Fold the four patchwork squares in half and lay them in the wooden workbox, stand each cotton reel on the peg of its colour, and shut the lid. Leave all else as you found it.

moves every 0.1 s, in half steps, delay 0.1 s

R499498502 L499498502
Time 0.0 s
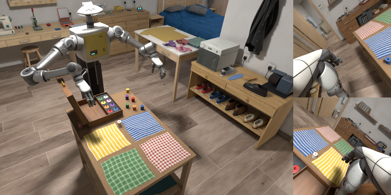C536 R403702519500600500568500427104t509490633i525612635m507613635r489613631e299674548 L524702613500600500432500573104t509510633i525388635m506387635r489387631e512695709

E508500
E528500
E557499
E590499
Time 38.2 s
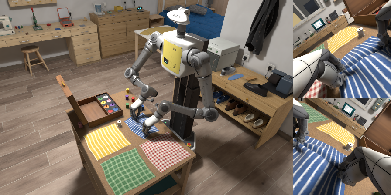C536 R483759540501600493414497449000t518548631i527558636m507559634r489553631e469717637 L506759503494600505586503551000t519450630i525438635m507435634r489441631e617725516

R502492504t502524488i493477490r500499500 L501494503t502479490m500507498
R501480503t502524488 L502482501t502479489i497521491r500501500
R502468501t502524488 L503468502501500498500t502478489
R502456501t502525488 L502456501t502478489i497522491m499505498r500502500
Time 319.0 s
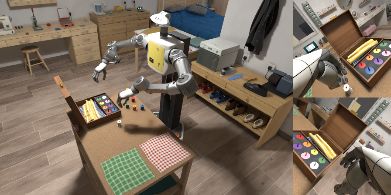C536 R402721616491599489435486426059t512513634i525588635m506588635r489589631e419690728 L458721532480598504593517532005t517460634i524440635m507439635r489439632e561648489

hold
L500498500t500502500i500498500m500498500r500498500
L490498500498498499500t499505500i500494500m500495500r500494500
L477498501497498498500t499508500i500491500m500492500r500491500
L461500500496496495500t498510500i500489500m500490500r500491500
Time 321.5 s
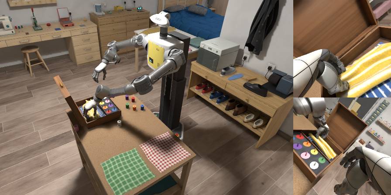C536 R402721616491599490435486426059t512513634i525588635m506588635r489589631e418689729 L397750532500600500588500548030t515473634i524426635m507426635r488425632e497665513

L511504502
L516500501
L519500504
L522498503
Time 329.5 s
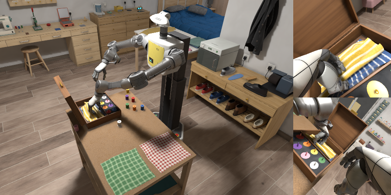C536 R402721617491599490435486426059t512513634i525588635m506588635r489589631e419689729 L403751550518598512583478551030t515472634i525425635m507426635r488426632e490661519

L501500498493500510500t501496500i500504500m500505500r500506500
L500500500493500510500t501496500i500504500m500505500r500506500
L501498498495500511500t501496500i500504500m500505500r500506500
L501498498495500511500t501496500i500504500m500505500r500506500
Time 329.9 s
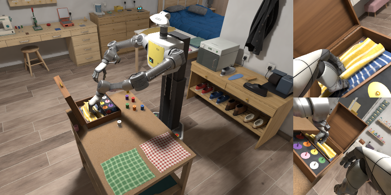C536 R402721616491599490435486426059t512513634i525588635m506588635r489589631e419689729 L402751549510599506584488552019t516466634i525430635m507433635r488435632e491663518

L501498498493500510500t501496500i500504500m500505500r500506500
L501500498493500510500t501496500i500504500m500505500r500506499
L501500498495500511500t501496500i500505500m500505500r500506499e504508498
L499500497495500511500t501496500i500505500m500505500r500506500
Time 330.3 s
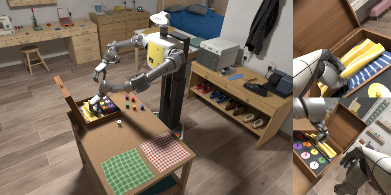C536 R402721616491599490435486426059t512513634i525588635m506588635r489589631e419689729 L402751549503600502585497552008t517462634i525435635m507439635r488442632e493665518

L499498497492500512500t501495500i500505500m500505500r500505500
L501500498493500510500t501495500i500505500m500506500
L501500498495500511500t501495500i500505500m500506500
L501498498t501493499i500506499
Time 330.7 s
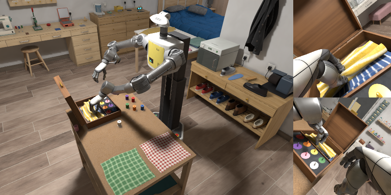C536 R402721616491599490435486426059t512513634i525588635m506588635r489589631e418689729 L401752548496600498585505552001t517459635i525440636m507444636r488448631e494667517

Lt501497499i500507499
Lt502488497i499506498m499505497
Lt503475491i497512495m499509495
Lt505463483i495517491m499512493
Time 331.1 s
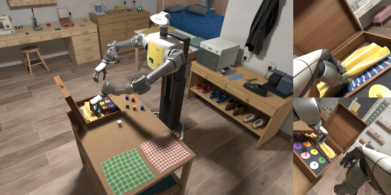C536 R402721616491599490435486426059t512513634i525588635m506588635r489589631e418689729 L400752548492600496585509552000t516461636i526444636m507446637r488449631e494668517

Lt505460481i495520490m499514492
Lt505461481
Lt505463481i492514493
Lt505464482i494517492
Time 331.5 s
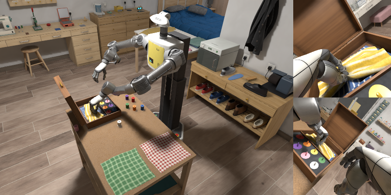C536 R402721616491599490435486426059t512513634i525588635m506588635r489589631e418689729 L400752548492600496585509552000t517456635i526445635m502447636r488449631e494668517

Lt505464482m503511494
Lt504465482
Lt504465482
Lt504465483
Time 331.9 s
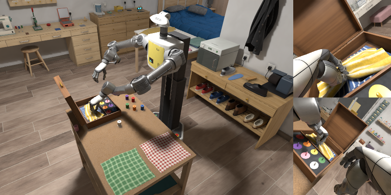C536 R402721616491599490435486426059t512513634i525588635m506588635r489589631e419689729 L400752548492600496585509552000t518455635i528446635m505447636r488449631e494668517

Lt504465483
Lt504465483
L503496499499500502500t504465482
L501494498497500505500t504465482
L501492498495500507500t504465482
L501490498494500508500t504465482
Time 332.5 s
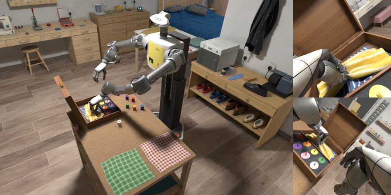C536 R402721616491599490435486426059t512513634i525588635m506588635r489589631e419689729 L400751548491599495585510552000t518455635i528445635m506447636r488449631e495668516

L499488497492500512500t504465482
L499488497491500513500t504465482
L498488499490500515500t504465482
L498488499490500515500t504465482e501510503
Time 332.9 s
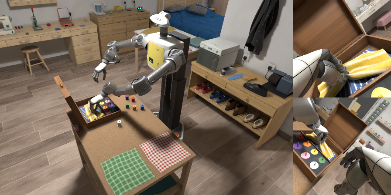C536 R402721616491599490435486426059t512513634i525588635m506588635r489589631e419689729 L399749547484598490584519551000t518455635i528445635m506447636r488449631e495670516

L499488497491500516500t504465482e502508501
L499488497493500514500t504465482
L501490496491500513500t504465482
L499490497490500515500t504465482
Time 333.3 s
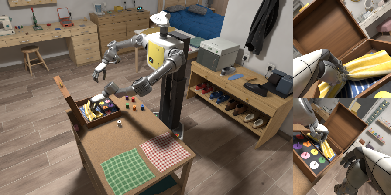C536 R402721617491599490435486426059t512513634i525588635m506588635r489589631e419689729 L398747547474595484581530550000t518455635i528445635m506447636r488449631e496671516

L501490498491500516500t504465482
L500492500493500514500t504465482
L501494498491500513500t504465482
L501494498492500512500t504465482
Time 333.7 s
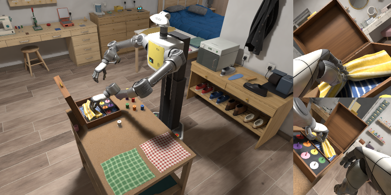C536 R402721616491599490435486426059t512513634i525588635m506588635r489589631e419689729 L397745546464591478577543547000t518455635i528445635m506447636r488449631e497674516

L503494499496500509500t504465482
L503496499497500508500t504465482
Lt504465482
Lt504465482
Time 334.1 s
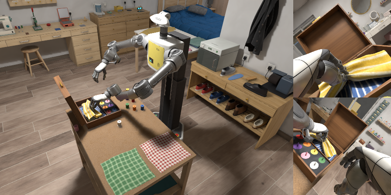C536 R402721616491599490435486426059t512513634i525588635m506588635r489589631e419689729 L397744546458587474574550545000t518455635i528446635m506447636r488449631e498677516

Lt504465482
Lt504465482
Lt504466483r500499500
Lt502477489i495509495m500503497r500492502
L503496499500498500500t498505498i498488501m501481502r500482502
L503496502t496526500i499475501m501472500r500470502
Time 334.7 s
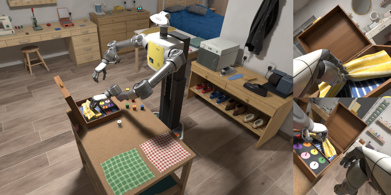C536 R402721616491599490435486426059t512513634i525588635m506588635r489589631e419689729 L397744546457587474574550545000t518455634i527444635m506446635r488444632e498677516

L503496502500496500500t495533500i499476500m501468500r500473499e490496508
Lt496526500i498480499m500482498
L504496501500498500500t498510499r500493498
L506498502500498500500i499495500
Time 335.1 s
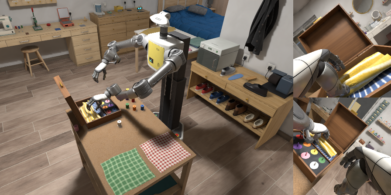C536 R402721617491599490435486426059t512513634i525588635m506588635r489589631e419689729 L397744546458587473573550547053t513485634i525417635m507414635r488415632e497676517

Lt500499500
L503498502
L503496502
hold
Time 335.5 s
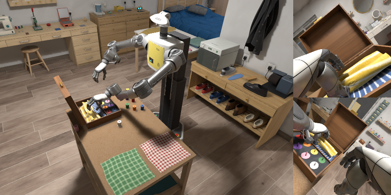C536 R402721616491599490435486426059t512513634i525588635m506588635r489589631e419689729 L398744546458587472572550548055t513484634i525414636m507413635r488413631e497676517

L504496501
hold
hold
L504498501
L504496501
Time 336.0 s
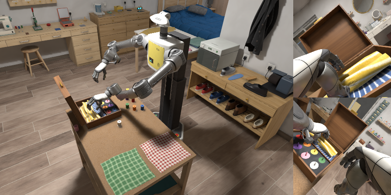C536 R402721616491599490435486426059t512513634i525588635m506588635r489589631e419689729 L398743547458587472572550548055t513484634i525414636m507413635r488413631e497676517

L504496501
hold
L504498501
hold
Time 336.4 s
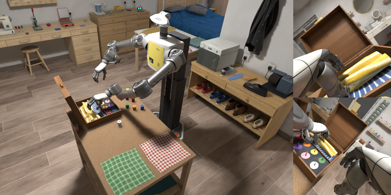C536 R402721616491599490435486426059t512513634i525588635m506588635r489589631e419689729 L398743547458587472572550548055t513484634i525414636m507413635r488413631e497676517

L504498501
hold
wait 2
L501496498502500497500t500497500i500503500m500503500r500503500
L500496500506500492500t501495500i500507500m500506500r500505500
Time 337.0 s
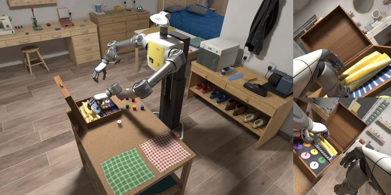C536 R402721616491599490435486426059t512513634i525588635m506588635r489589631e419689729 L398743547458587472572550548055t513484634i525414636m507413635r488413631e497676517

L500496500508500488500i500505500m500509500r500505500
L498496499510500485500t501496500i500505500m500504500r500505500
L497498498514500480500t501497500i500505500m500504500r500505500
L497498498517498475500t500497501r500504500e486468503
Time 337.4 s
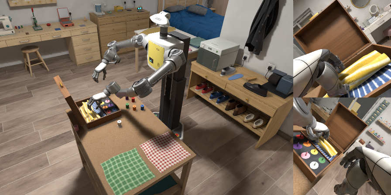C536 R402721616491599490435486426059t512513634i525588635m506588635r489589631e419689729 L398743547467592478577539551042t514479634i525421636m507421635r488420631e496674516

L497500498518498474500t500497501
L496498499517500475500t500497499i500503499
L498500499517500475500t501489498i500506499m500504500
L498500499517500475500t500499500i500499500m500501501
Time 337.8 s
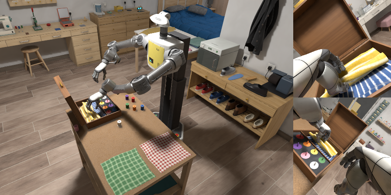C536 R402721616491599490435486426059t512513634i525588635m506588635r489589631e419689729 L398744547483598488581521554036t514476634i525424635m507423635r488423631e494668517

L498504499517500475500e481474514
L496504499517500475500
L496508499517500475500i500499500m500499500
L497512501517500475500
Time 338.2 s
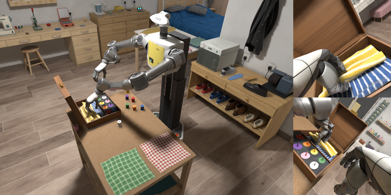C536 R402721616491599490435486426059t512513634i525588635m506588635r489589631e419689729 L397745548501600501583498556034t514474634i525424635m507424636r488423631e491663519

L498516499517500475500
L499514502516500477500
L504508505509500487500
L511502505503500495500
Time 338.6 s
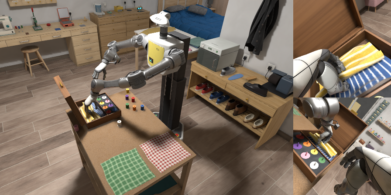C536 R402721616491599490435486426059t512513634i525588635m506588635r489589631e419689728 L397749549521597514581475554035t514475634i525424635m507424636r488423631e487662523

L515500506
L516498509
L516498509
L516498509e498496499
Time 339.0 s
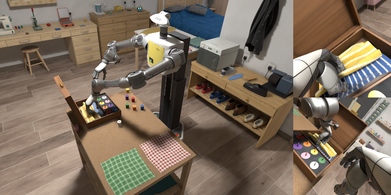C536 R402721616491599490435486426059t512513634i525588635m506588635r489589631e419689728 L399749550522597515580474553035t514475634i525424635m507424636r488423631e487662523

L514500507
L513498506
L511496505
hold
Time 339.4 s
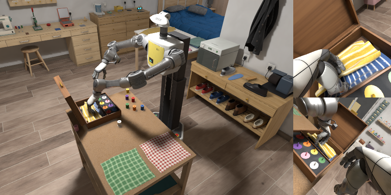C536 R402721616491599490435486426059t512513634i525588635m506588635r489589631e418690729 L402749552522597515580474554035t514475634i525424635m507424636r488423631e488661522

L504498501
hold
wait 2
L503484499t500501500i500499500m500499500r500499500
L503466499499500502500
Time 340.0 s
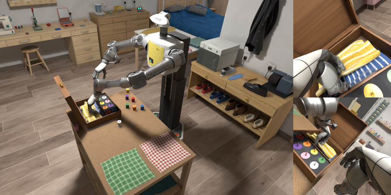C536 R402721616491599490435486426059t512513634i525588635m506588635r489589631e418690729 L402749552522597515580474554035t514475634i525424635m507424636r488423631e488661521

L505446496498500503500
L510434490495502504500
L524426473495502507500e526450469
L540426452494500508500e546446454
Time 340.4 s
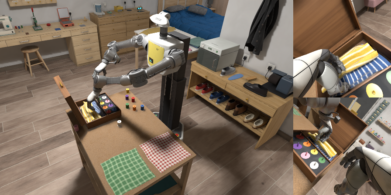C536 R402721616491599490435486426059t512513634i525588635m506588635r489589631e418690729 L403740551520597513581477554036t514475634i525423635m507423636r488422631e490655519

L554440435494500508500e561456447
L561458425494500508500
L568474423495500507500
L569478424495500507500
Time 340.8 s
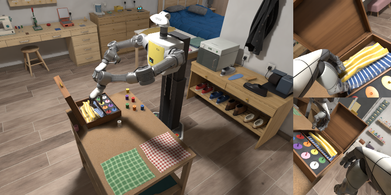C536 R402721616491599490435486426059t512513634i525588635m506588635r489589631e419690728 L412727539513599508582485554037t514475634i525423635m507423636r488422631e503646508

L572484423495500507500e582488454
L572488423497500505500e583484460
L572490423497500505500e584488466
L572494423498500503500e586492469
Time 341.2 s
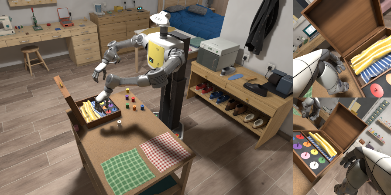C536 R402721616491599490435486426059t512513634i525588635m506588635r489589631e419689729 L426724522508600505583491555037t514475634i525423635m507423636r488422631e521642497

L570496422498500503500e586494474
L569500421498500503500e582496479
L569504421498500503500e579500484
L569506421498500503500e576496489
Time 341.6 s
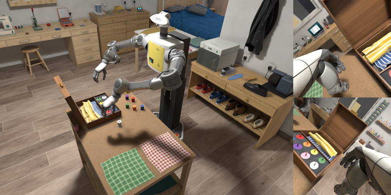C536 R402721616491599490435486426059t512513634i525588635m506588635r489589631e419689729 L440723506505600503583494555037t514475634i525423635m507423636r488422631e540641491

L569510421
L566510422498500503500
L565512423
L566514422498500503500
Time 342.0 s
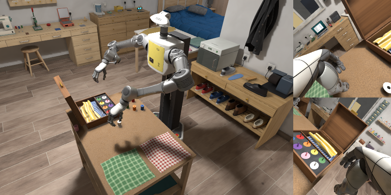C536 R402721616491599490435486426059t512513634i525588635m506588635r489589631e419689729 L452725491503600502584496555037t514475634i525423635m507423636r488422631e556640489

L566516422e554496503
L566518422499498502500e548496504
L563518422499498502500e538496504
L563520422498500503500
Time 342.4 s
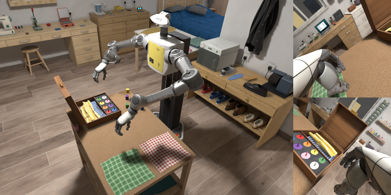C536 R402721616491599490435486426059t512513634i525588635m506588635r489589631e419690729 L467729472501600501584499555037t514475634i525423635m507423636r488422631e569640490

L563524422
L563526422
L561532425497500501500
L559536429
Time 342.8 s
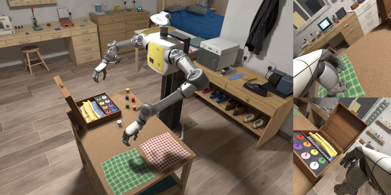C536 R402721616491599490435486426059t512513634i525588635m506588635r489589631e419689729 L480734455500600500584500555037t514475634i525423635m507423636r488422631e576640491

L551534436
L542528446499498502500
L533522459
L524516473
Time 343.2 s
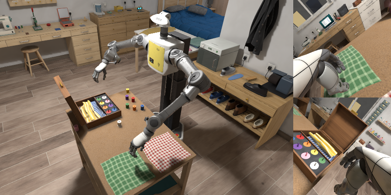C536 R402721616491599490435486426059t512513634i525588635m506588635r489589631e418690728 L490742441499600499584501555037t514475634i525423635m507423636r488422631e577643491

L512506486
hold
hold
hold
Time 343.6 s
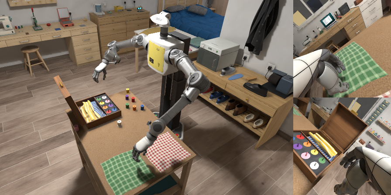C536 R402721616491599490435486426059t512513634i525588635m506588635r489589631e418690728 L494744437499600499583502555037t514475634i525423635m507423636r488422631e577644490

hold
hold
L499498504
L498498506
hold
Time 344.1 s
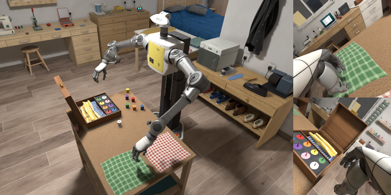C536 R402721616491599490435486426059t512513634i525588635m506588635r489589631e418690728 L493744437499600499583502555037t514475634i525423635m507423636r488422631e577644490

hold
hold
R500498493499496502500t499497500i500504500m500504500r500504500
R499498480501490503500t499493500i500507500m500507500r500507500
R498500467502484504500t498490500i500510500m500510500r500510500
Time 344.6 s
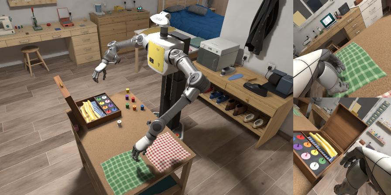C536 R402721615490599489436486424063t512511634i525591635m506591635r489591631e418690728 L493744437499600499583502555037t514475634i525423635m507423636r488422631e577644490

R496500456504480505500t498489500i500510500m500511500r500511500
R494498445505474506500t498489500i500511500m500511500r500511500
R495496436505470506500t498490500i500511500m500511500r500510500
R495496433505468506500t499491499i500506500m500510500r500510500
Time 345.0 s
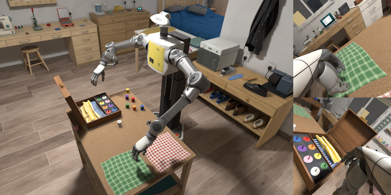C536 R401721604488599492450487414091t510497634i525605635m507604635r489605631e414689720 L493744437499600499583502555037t514475634i525423635m507423636r488422631e577644490

R495496433504468508500i500503500
R495498436504468508500i500503499
R495498436503468507500
R493498437503468507500t500499500
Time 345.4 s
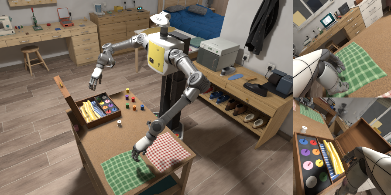C536 R399721592486599493469489406104t509491633i525610635m507612635r488613631e409687707 L493744437499600499583502555037t514475634i525423635m507423636r488422631e577644490

R492502437504468508500i500501500
R491506438503468509500
R492510441502468508500
R492514441502468508500e490482444
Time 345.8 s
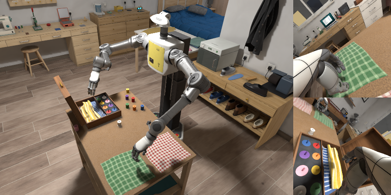C536 R397722576481598492496492400104t509490633i525613635m507612635r489613631e405684695 L493744437499600499583502555037t514475634i525423635m507423636r488422631e577644490

R492518441500468510500
R492522441500468510500
R494528442500468510500
R494532438498468511500
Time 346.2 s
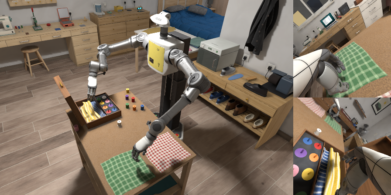C536 R395727563477597489520494402104t509490633i525612635m507612635r489613631e403680682 L493744437499600499583502555037t514475634i525423635m507423636r488422631e577644490

R494540438498470511500
R496550439497472512500
R498558446495476511500
R502560465495484507500
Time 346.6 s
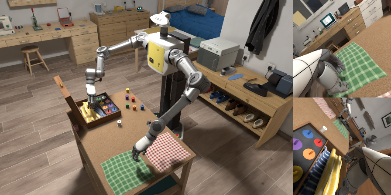C536 R394736549473595483541495409104t509490633i525612635m507612635r489613631e404681669 L493744437499600499583502555037t514475634i525423635m507423636r488422631e577644490

R502558487498492503500
R500548500
R501534503
R504520505
